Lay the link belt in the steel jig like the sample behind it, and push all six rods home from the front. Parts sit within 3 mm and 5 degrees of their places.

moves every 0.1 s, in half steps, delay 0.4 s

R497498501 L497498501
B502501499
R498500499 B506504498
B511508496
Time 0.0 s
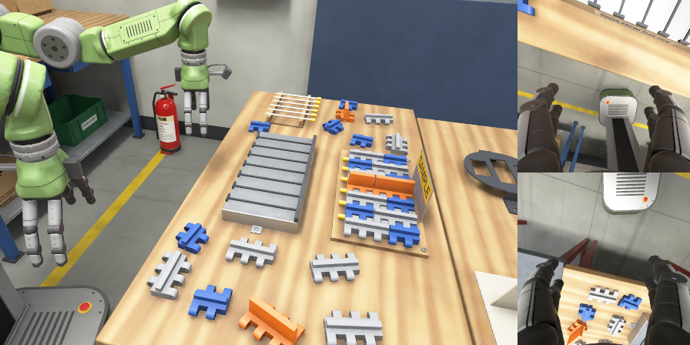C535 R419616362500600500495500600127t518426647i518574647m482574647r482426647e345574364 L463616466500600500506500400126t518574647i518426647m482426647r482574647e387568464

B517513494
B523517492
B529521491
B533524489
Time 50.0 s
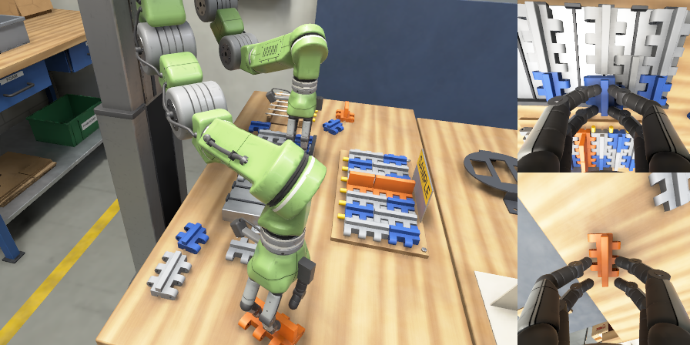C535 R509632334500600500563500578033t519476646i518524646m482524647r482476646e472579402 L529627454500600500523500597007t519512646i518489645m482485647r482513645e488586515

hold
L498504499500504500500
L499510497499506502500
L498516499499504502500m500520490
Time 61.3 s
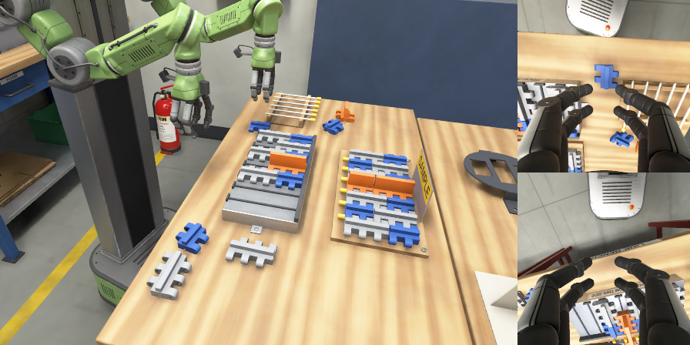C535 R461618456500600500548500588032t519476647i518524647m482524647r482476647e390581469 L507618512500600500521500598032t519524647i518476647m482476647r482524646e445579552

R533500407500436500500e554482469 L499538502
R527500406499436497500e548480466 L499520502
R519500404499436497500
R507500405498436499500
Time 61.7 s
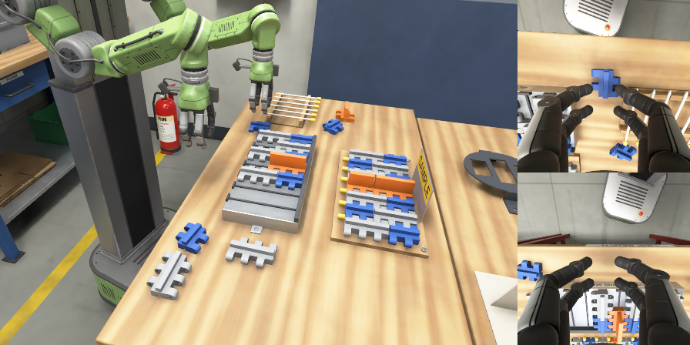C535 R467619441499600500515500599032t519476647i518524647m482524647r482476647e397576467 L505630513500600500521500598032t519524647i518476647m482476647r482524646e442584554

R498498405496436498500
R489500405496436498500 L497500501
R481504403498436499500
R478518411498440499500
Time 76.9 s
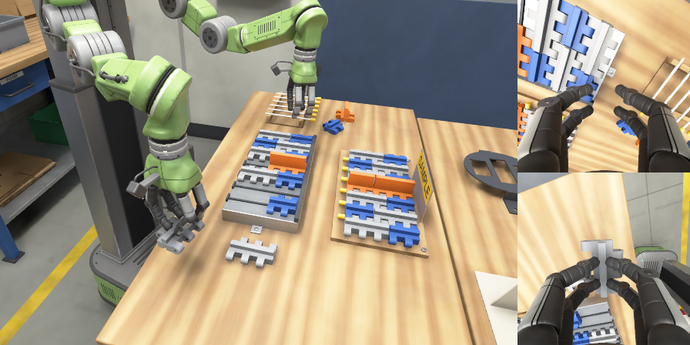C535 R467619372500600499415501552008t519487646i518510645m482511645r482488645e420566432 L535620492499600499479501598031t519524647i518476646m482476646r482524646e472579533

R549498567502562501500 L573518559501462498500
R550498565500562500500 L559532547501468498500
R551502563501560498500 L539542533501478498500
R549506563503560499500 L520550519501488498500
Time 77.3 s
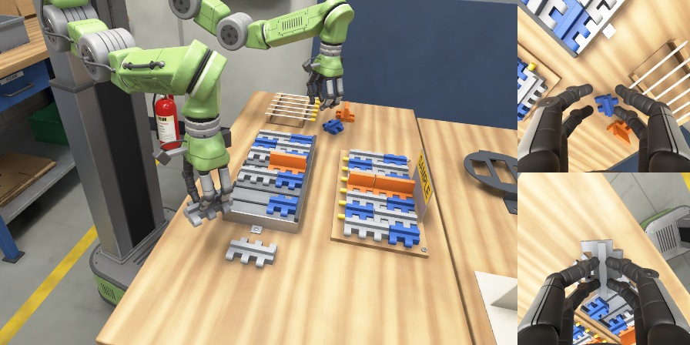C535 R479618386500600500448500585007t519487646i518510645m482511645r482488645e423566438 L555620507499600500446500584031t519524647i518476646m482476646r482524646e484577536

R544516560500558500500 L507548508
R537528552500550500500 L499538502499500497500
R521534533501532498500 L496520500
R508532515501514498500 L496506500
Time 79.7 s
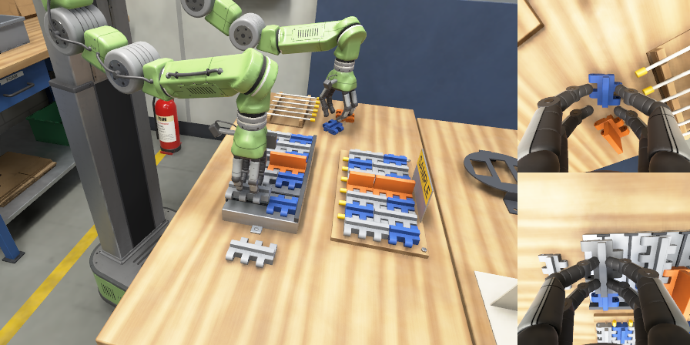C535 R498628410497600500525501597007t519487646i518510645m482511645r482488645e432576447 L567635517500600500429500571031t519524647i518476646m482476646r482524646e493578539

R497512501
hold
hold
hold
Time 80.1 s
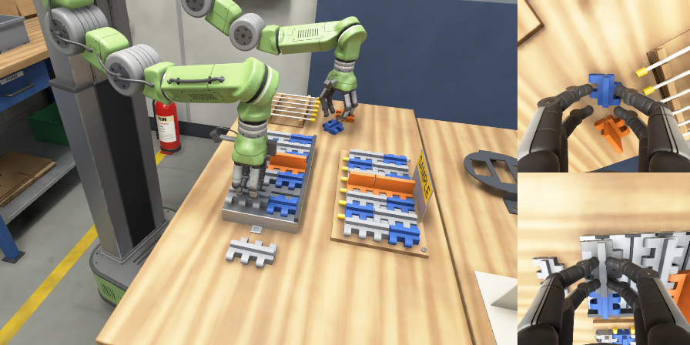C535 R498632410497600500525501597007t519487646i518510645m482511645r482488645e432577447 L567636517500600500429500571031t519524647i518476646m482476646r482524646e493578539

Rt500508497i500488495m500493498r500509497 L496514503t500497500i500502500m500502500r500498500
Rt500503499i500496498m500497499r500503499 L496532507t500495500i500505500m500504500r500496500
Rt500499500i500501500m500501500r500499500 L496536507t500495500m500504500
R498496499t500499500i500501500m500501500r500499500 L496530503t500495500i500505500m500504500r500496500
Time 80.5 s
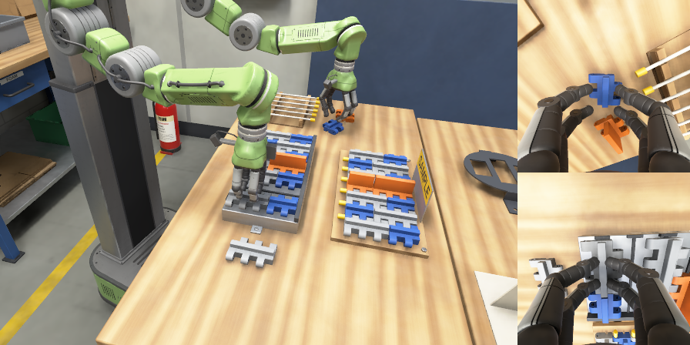C535 R498634410497600500525501597007t519487646i518510645m482511645r482488645e431578447 L567636517500600500429500571031t519524647i518476646m482476646r482524646e493578539

R498484499t500498500i500501500m500502500r500498500 L497516501t500495500i500505500m500504500r500496500
R497472501t500498500i500502500m500502500r500498500 Lt500495500i500504500m500504500r500496500
R499466502t500494500i500507500m500506500r500494500 Lt500495500i500504500m500504500r500496500
R501468503t500493500i500510500m500509500r500492500 Lt500495500i500499500m500504500r500496500
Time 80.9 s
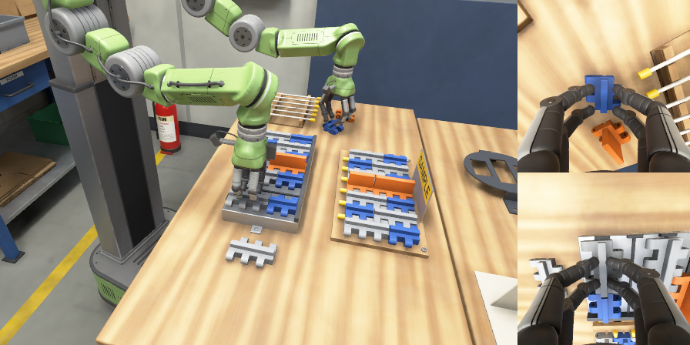C535 R498634410497600500525501597010t519486646i518511645m482512645r482487645e431578447 L567641518499600500429500571023t519519647i518480646m482479646r482521646e493580540

R500480500t500494501i500509501m500508501r500493501 Lt500499500m500504500r500496500
R500494500i500506501m500506501 Li500499500m500504500r500496500
Rt500498500 Lm500501500r500496500
Rr500499500 L497506501m500499500r500496500
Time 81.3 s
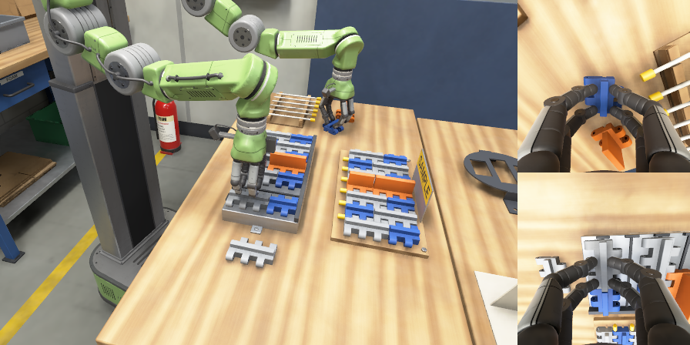C535 R497629410498600500525501597016t519483646i518514645m482515645r482484646e432576447 L567643518500600500429500571015t518514647i518483647m482484646r482517646e493580540

Ri500501500r500499500 Lt500497499i500503499m500503499r500497499
Lt500493497i500508497m500509497r500492497
Lm500509497
hold
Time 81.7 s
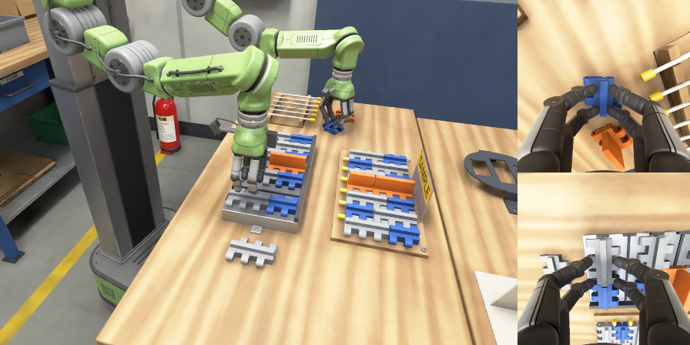C535 R498627410497600500525501597030t519477647i518523646m482523646r482477646e432575447 L567643518500600500429500571015t518514647i518483646m482487646r482513646e493580540

Li500505498m500509497r500492497
Li500507498m500510497r500491497
Lt500494498i500508497m500511496r500489496
Lt500493498i500509497m500512495r500488495
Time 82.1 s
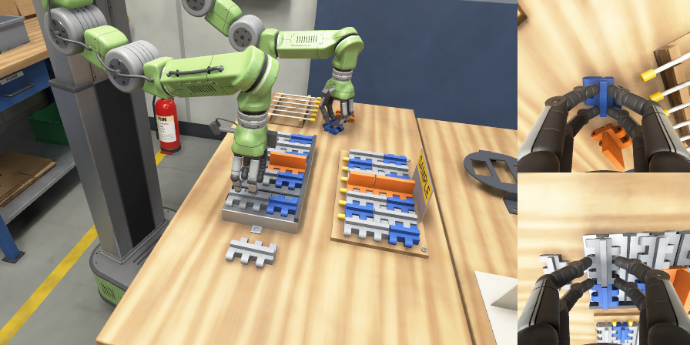C535 R498627410497600500525501597032t519476646i518524646m482523646r482476646e432575447 L567643518500600500429500571008t518511646i518487645m482488646r482512646e493580540

Lt500492497i500510496m500513494r500487494
Li500511496m500515494r500486494
R497488496 L497490501t500491496i500512495m500516493r500485493
R496468487 L497466501
R484462461 L498440499
R468472426 L493426496
R458484401501500498500 L483420485500504500500
R455494388 L474420467500510500500
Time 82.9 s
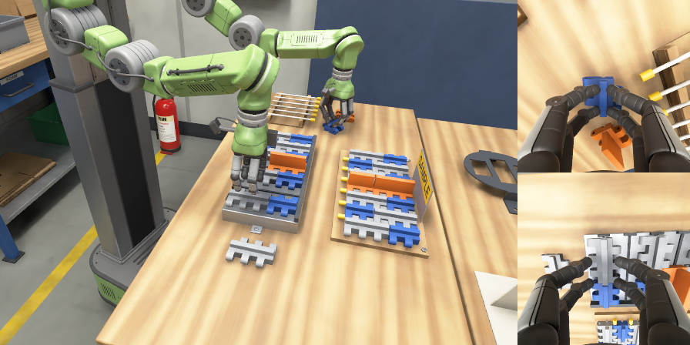C535 R498625409497600500525501597032t519476646i518524646m482523646r482476646e432575447 L567641518500600500429500571007t518511646i518487645m482488646r482511646e493580540

R457498389499500497500 L460434446502516501500
R459500394 L445458426502524501500
R465500413499502497500 L436480414499528502500
R473498437e498480463 L429490409499528502500
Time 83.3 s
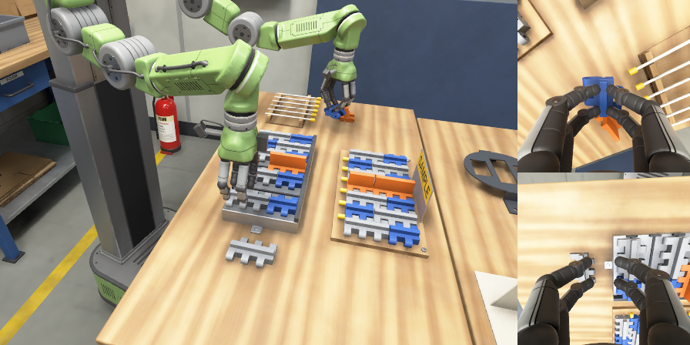C535 R491620392498600501525500597032t519476646i518524646m482523646r482476646e432571440 L565626516500600500431501572007t519511645i518487645m482488646r482511646e492577539

R484496465 L428496408499528502500
R493496487 L429498409500530500500
L431500410500530500500
L432498408499530502500
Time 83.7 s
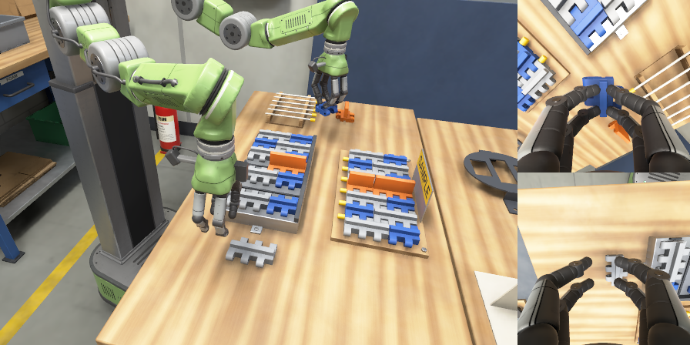C535 R483620370500600501526499597032t519476646i518524646m482523646r482476646e431567427 L553618499500600500445500583007t519511645i518487645m482488646r482511646e487576533

L429498409499530502500
L429498409499528502500
L429500409499528502500
R498498504 L429498409498530499500
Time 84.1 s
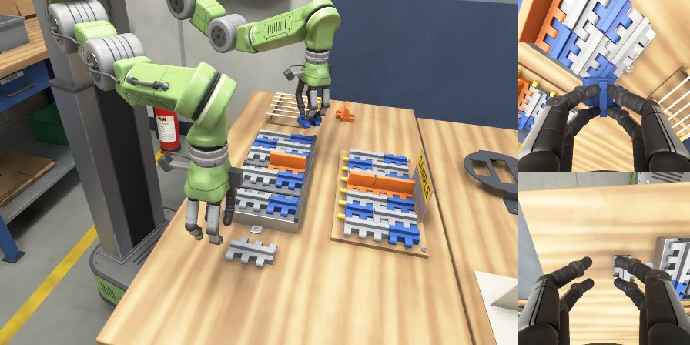C535 R482620367500600501526499597032t519476646i518524646m482523646r482476646e431565424 L538618478501600501465500594007t519511645i518487645m482488646r482511646e480576525

L429498409498530499500
L431496410497528501500
L432498412497528501500
L433502415497528501500
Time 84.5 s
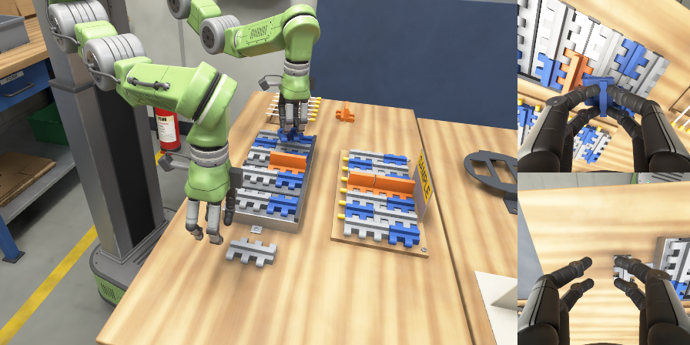C535 R482620367500600501526500597032t519476646i518524646m482523646r482476646e431565425 L522618457500600501487499599007t519511645i518487645m482488646r482511646e475575515

L440510423497526501500
L450520435498522499500
L464530455498514499500
L481536479497508501500
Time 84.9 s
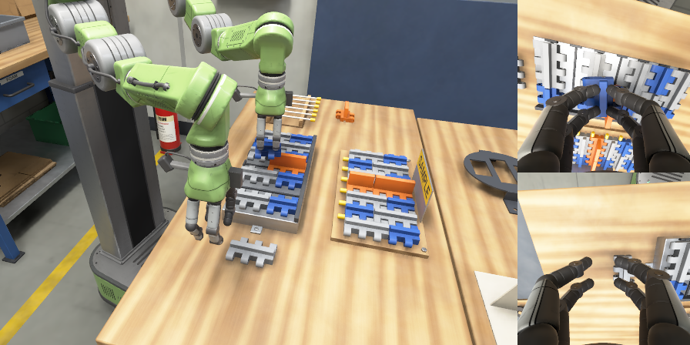C535 R482620367500600500526500597032t519476646i518524646m482523646r482476646e431565425 L507618436500600501509499600007t519511645i518487645m482488646r482511646e470571503

L494530495
L501514503
hold
hold
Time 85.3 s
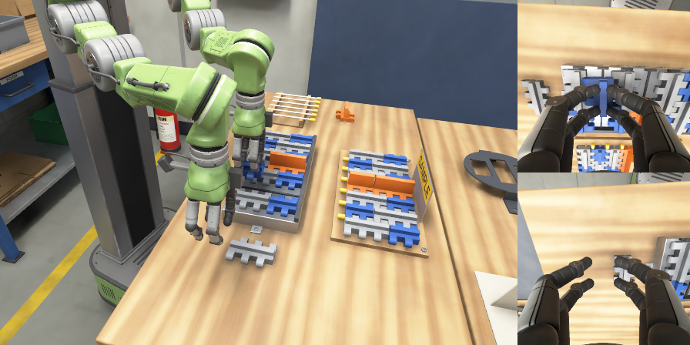C535 R482620367500600501526500597032t519476646i518524646m482523646r482476646e431565425 L497624423500600501523499597007t519510645i518487645m482488646r482511646e466566494

hold
hold
hold
R497496505 L501498507
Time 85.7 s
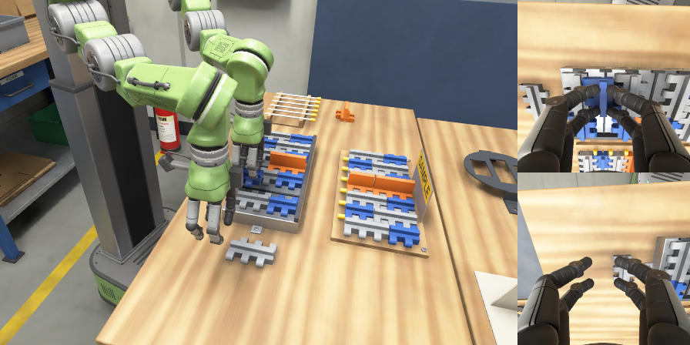C535 R482620367500600501526500597032t519476646i518524646m482523646r482476646e431565425 L497627422500600500524500597007t519510645i518487645m482488646r482511646e466567493

hold
hold
hold
hold
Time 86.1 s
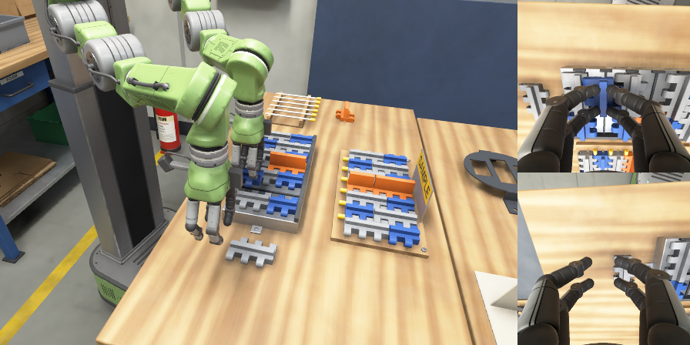C535 R482620367500600501526499597032t519476646i518524646m482523646r482476646e431565425 L497627422500600500524500597007t519510645i518487645m482488646r482511646e466567493

L497504505501502498500
L496510507501504498500
L496514507
L497516505498502499500
L498518504
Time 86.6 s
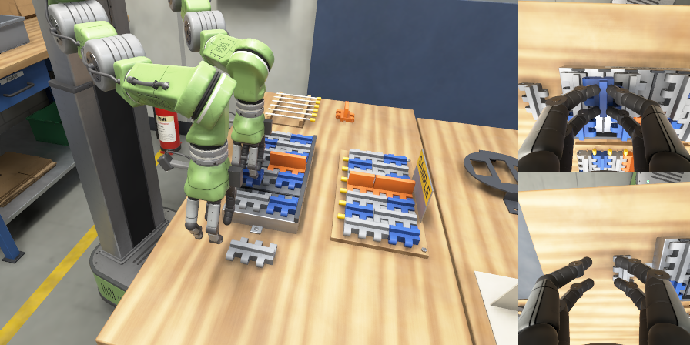C535 R482620367500600501526500597032t519476646i518524646m482523646r482476646e431565425 L497627423500600500524500597007t519510645i518487645m482488646r482511646e466567494

L498516504
L499514502
L498512504
hold
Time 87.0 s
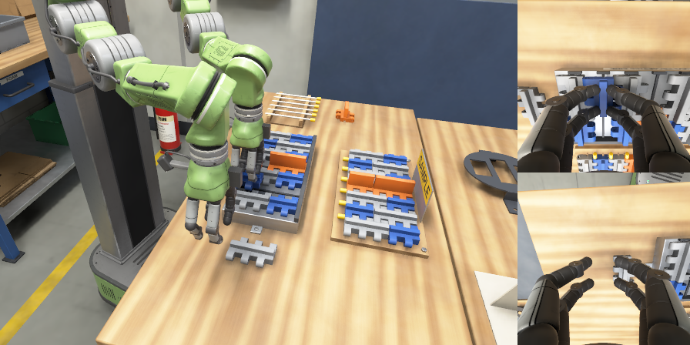C535 R482620367500600501526500597032t519476646i518524646m482523646r482476646e431565425 L497630423501600500526500597007t519510645i518487645m482488646r482511646e465569494

Lt500492497
hold
hold
Lt500496499i500506498m500508497r500492497
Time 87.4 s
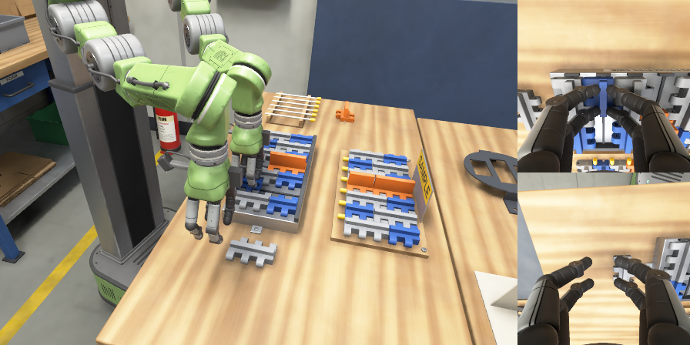C535 R482620367500600501526500597032t519476646i518524646m482523646r482476646e431565425 L497634423501600500526500597007t519510645i518487645m482488646r482511646e465569494

Lt500500499i500501500m500501500r500499500
Lt500501500i500499500m500499500r500501500
L500494504t500502500i500498500m500499500r500502500
L500474504t500502500i500498500m500498500r500502500
R504498506 L504450509500502500500t500503500i500497500m500497500r500502500
R523498516 L521438530500510500500t500509500i500491500m500491500r500509500
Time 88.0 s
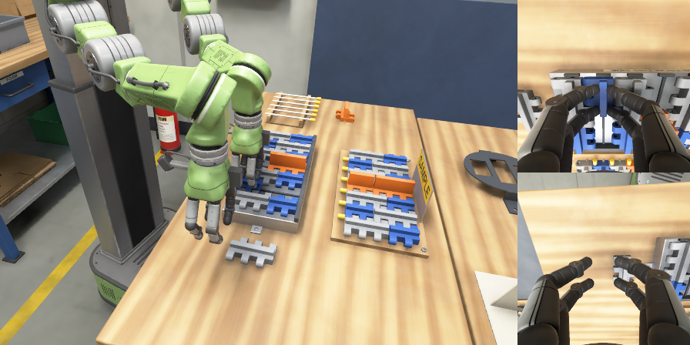C535 R482620367500600501526500597032t519476646i518524646m482523646r482476646e431565425 L497634423501600500526500597009t519512646i518487645m482487646r482512646e465569495

R547500528 L537440556500520500500t500509500i500492500m500491500r500509500
R566512538 L553460578502528501500t500507501i500494501
R572528540 L566482591502534501500
R558544531 L570494597502536501500
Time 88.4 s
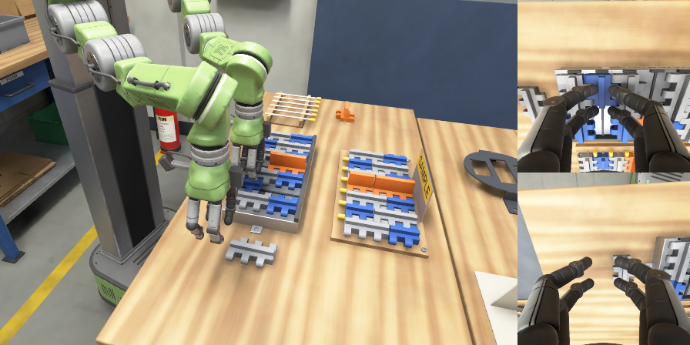C535 R483620368500600501526499597032t519476646i518524646m482523646r482476646e431565425 L498627424501600500528500596015t519515646i518484645m482485646r482515646e466569495

R535554520 L570498597503536499500t500501500r500501500
R514552512 L568500597503536499500
R500542504 L567500598503538499500
R496522503 L569498599502538501500
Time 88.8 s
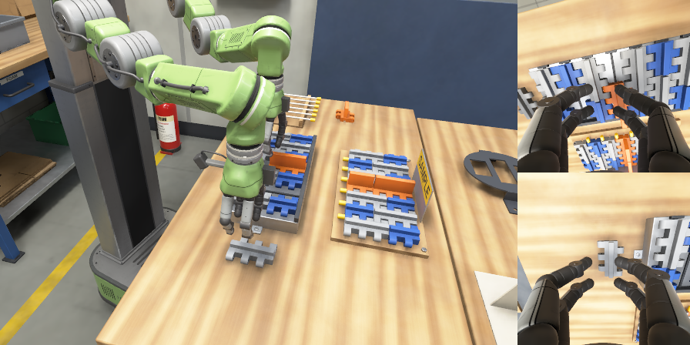C535 R497625375499600501526500597032t519476646i518524646m482523646r482476646e439564426 L510620441501600499548501588031t519523647i518476646m482477646r482523646e469572505

L569498599502536501500
R499498502 L571500600501536498500
L570500597501536498500
L568500597502536501500
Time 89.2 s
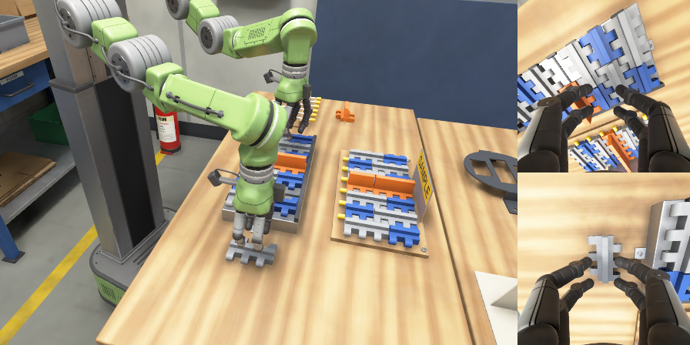C535 R500635377499600501526499597032t519476646i518524646m482523646r482476646e442566427 L525620462501600500571500571032t519524647i518476646m482477646r482524646e473575517

L568498597502536501500
L568498597501536498500
L568498597501538498500
L568498597501538498500
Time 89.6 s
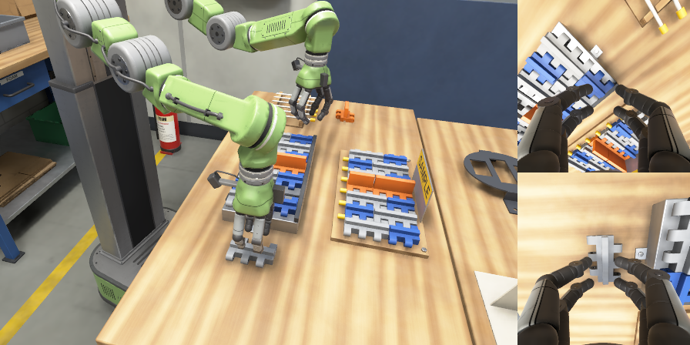C535 R501636377500600501526500597032t519476646i518524646m482523646r482476646e442566426 L541620484500600499587500549032t519524647i518476646m482477646r482524646e478575526

L568498597501536498500
L566498596500536500500
L567500594500536500500
L563506589501532498500
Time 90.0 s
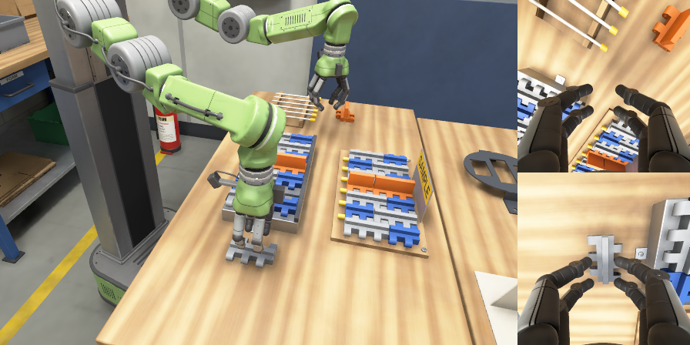C535 R501636377500600501526500597032t519476646i518524646m482523646r482476646e442566427 L557620505500600500597500522032t519524647i518476646m482477646r482524646e486572534

L555512581501530498500
L543526562501524498500
L530540544501516498500
L513544522501510498500
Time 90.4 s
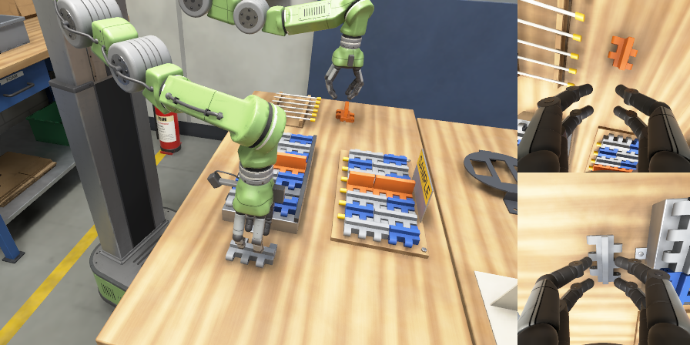C535 R501636377500600500526500597032t519476646i518524646m482523646r482476646e442566427 L572620526499600499600501495032t519524647i518476646m482477646r482524646e496566542

L504538506
L498522499
hold
hold
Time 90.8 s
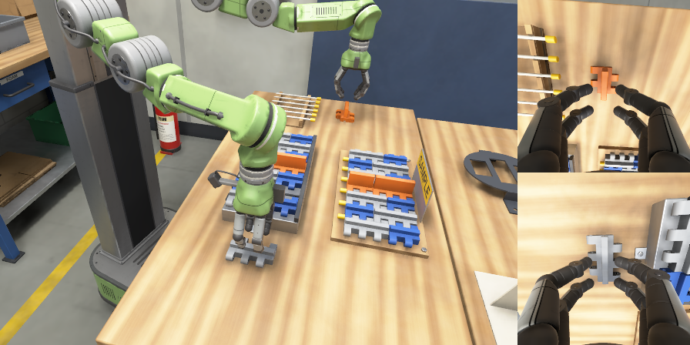C535 R501636377500600500526500597032t519476646i518524646m482523646r482476646e442566427 L581627538499600500598501479032t519524647i518476646m482477646r482524646e504562547

hold
hold
hold
L496498498
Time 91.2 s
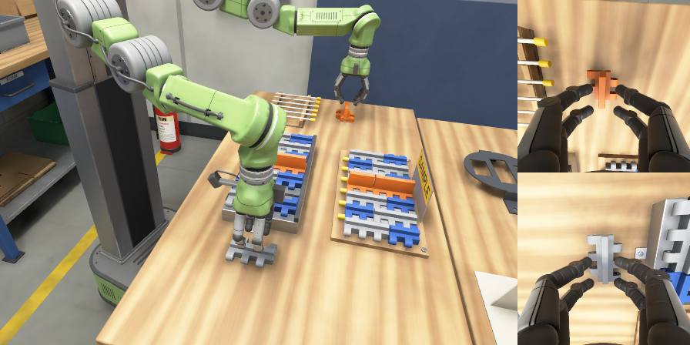C535 R501636377500600500526500597032t519476646i518524646m482523646r482476646e442566427 L582632539499600500598501478032t519524647i518476646m482477646r482524646e505564548

L495498497
R496498500
hold
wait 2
R496514504498500499500t500504500i500495500m500495500r500505500
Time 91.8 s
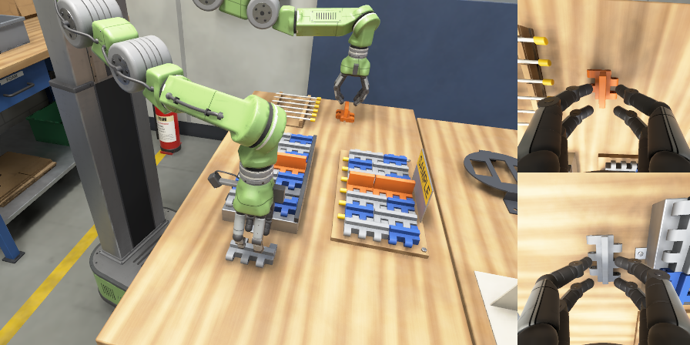C535 R501636377500600500526500597032t519476646i518524646m482523646r482476646e442566427 L581632538499600500598501478032t519524647i518476646m482477646r482524646e505564548

R494530508
R494534508t500504500
R496530504t500504500i500495500m500495500r500505500
R496516503t500504500i500495500m500495500r500505500
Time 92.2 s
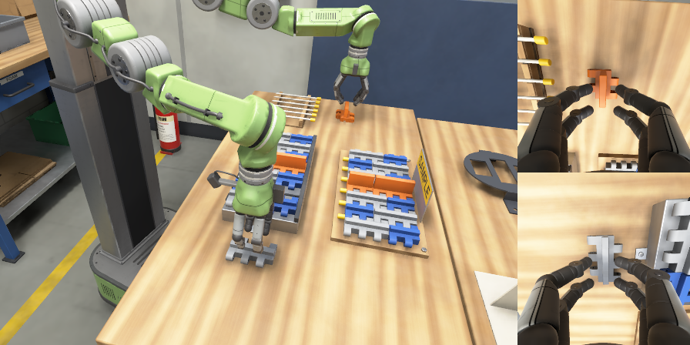C535 R500636377500600500526500597032t519476646i518524646m482523646r482476646e442566427 L581632538499600500598501478032t519524647i518476646m482477646r482524646e505564548

R497504501t500504500
Rt500504500i500496500m500501500r500505500
Rt500504500i500501500r500504500
Rt499500500i500499500m500499500r500501500
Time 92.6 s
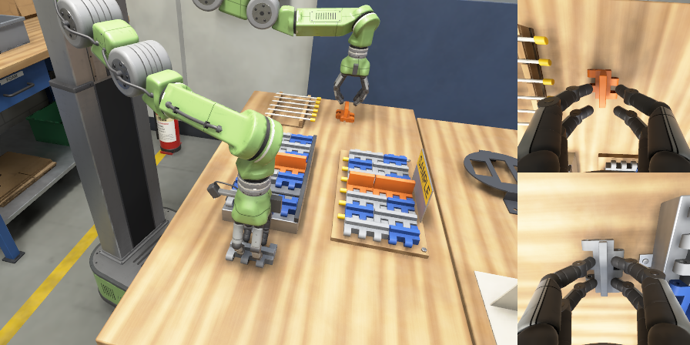C535 R500643378500600500526500597020t519482646i518518646m482517646r482483646e441569427 L581632538499600500598501478032t519524647i518476646m482477646r482524646e505564548

Rt500504498i500492497m500491497r500507497
Rt500508497i500486495m500485495r500512495
Rt500510496i500484494m500484494r500515494
hold
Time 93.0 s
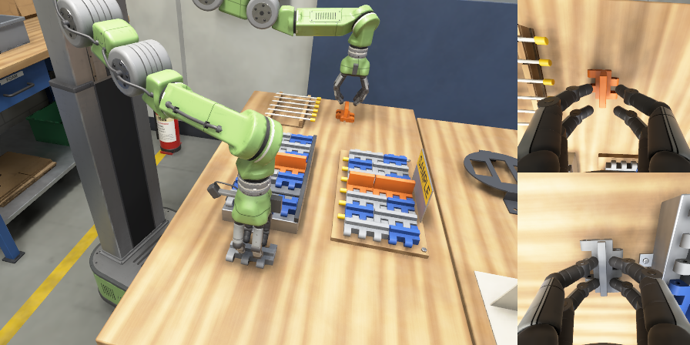C535 R500643377500600499526500597015t519486647i518516646m482517646r482486647e441569427 L581632538499600500598501478032t519524647i518476646m482477646r482524646e505564548

Rr500513494
R495496502i500488494
R495476502
R497448501
R499428506
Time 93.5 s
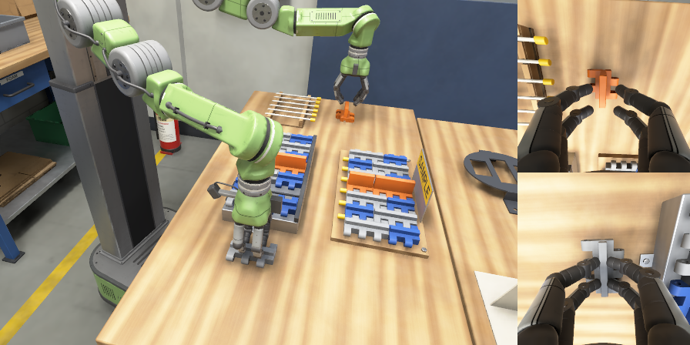C535 R500643378500600499526501597008t519488645i518511645m482512645r482489645e441569427 L581632538499600500598501478032t519524647i518476646m482477646r482524646e505564548

R502418514
R510418534
R521426555502498501500
R533450581
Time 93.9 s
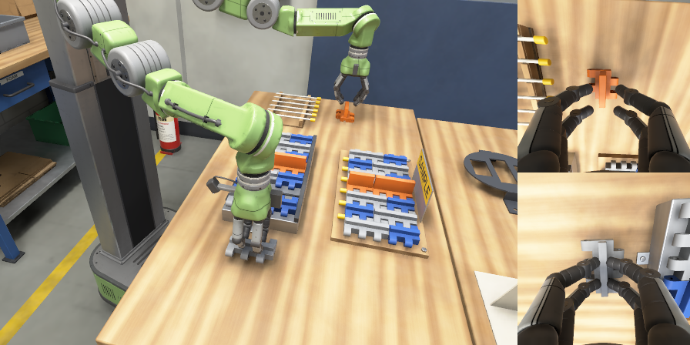C535 R500638378500600500526500597008t519488645i518511645m482512645r482489645e440569428 L581632538499600500598501478032t519524647i518476646m482477646r482524646e505564548

R541474601
R542492608
R539500605500498500500
R535516591
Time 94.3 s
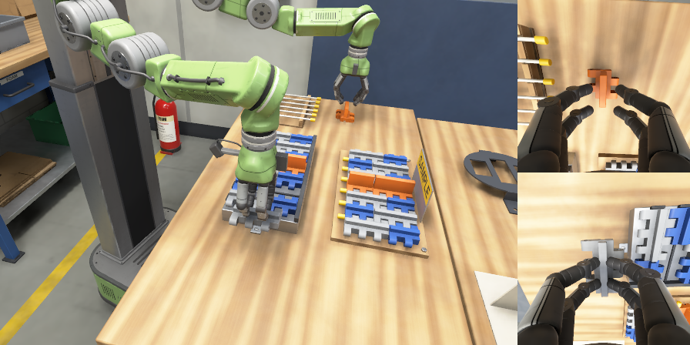C535 R502621385500600500525500597008t519488645i518511645m482512645r482489645e441566432 L581632538499600500598501478032t519524647i518476646m482477646r482524646e505564548

R529528572e515508528
R513538545e509508518
R504536520 L496498498
R500524504
